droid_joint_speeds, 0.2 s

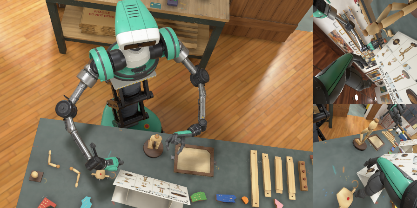R joints 51 58 -51 75 104 -80 -74, 478 -327 1022, -5 -3 -100, 15 99 -4, 86, tips 15 -4 124, 24 97 126, 6 97 125, -10 40 66, -22 39 59. L joints 46 32 -45 80 -49 53 21, 570 5 1163, 70 -70 -14, 69 72 -10, 44, tips 15 -17 124, 24 -76 125, 7 -76 125, -10 -41 66, -22 -39 60. Torso joints 407. Base. Camera 980 -490 2926, -36 27 -90, 41 91 11

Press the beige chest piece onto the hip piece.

[-0.04, -0.15, -0.02, -0.65, -0.14, -0.17, -1.18, 0.11, 0.000, 0.000, 0.000, 0.000, 0.000, 0.000, 0.000, 0.000, 0.000, 0.000, 0.000, 0.000, 0.000, 0.000, 0.000, 0.00, 0.00, 0.00, 0.00, 0.00, 0.00, 0.00, 0.54, 0.000, 0.000, 0.000, 0.000, 0.000, 0.000, 0.000, 0.000, 0.000, 0.000, 0.000, 0.000, 0.000, 0.000, 0.000, 0.000, 0.000, 0.000, 0.00]
